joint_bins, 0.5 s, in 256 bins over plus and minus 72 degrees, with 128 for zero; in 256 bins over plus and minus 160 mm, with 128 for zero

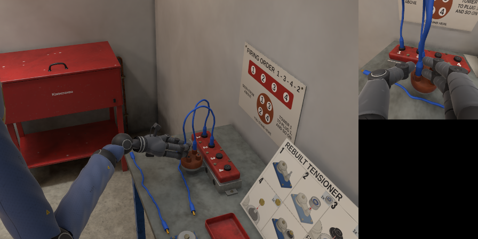R joints 15 41 -60 114 43 -43 116, 759 -174 981, 93 6 -35, 7 -100 4, 14, tips 0 -18 176, 15 18 178, -15 19 178. Torso joints 935. Base. Camera 231 -1244 1865, 36 76 -54, 90 -43 1

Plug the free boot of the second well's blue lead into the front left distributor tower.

125 132 126 136 133 127 124 40 128 126 128 128 130 128 128 131 129 129 128 128 128
